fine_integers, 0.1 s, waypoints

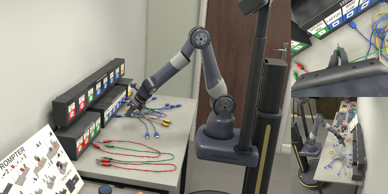R 546 61 77, 55 -16 -82, -27 -96 1, 10. Base. Camera 92 1609 758, 21 -92 -34, -97 -24 3
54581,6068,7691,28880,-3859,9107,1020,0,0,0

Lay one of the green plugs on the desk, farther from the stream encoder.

56801,13523,6844,29779,-655,9453,19,77,-7,9
